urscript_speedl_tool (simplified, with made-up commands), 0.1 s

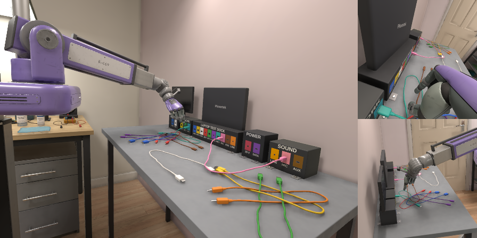R 24 158 1016, 31 94 15, 41 1 -91, 5, tips 15 31 122, 15 67 123, 7 34 79, -8 30 73, -18 31 65. Base. Camera 248, 1 14 99, 100 -5 0

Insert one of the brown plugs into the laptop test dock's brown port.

speedl(in_tool([0.004, 0.104, 0.010, -0.20, -0.06, 0.61]), a=5)
rq_move(242)
set_thumb([0.000, 0.000, 0.000])
set_index([0.003, -0.015, -0.001])
set_middle([-0.010, 0.016, 0.016])
set_ring([-0.002, 0.004, 0.017])
set_little([-0.002, 0.011, 0.023])
set_base([0.000, 0.000, 0.00])
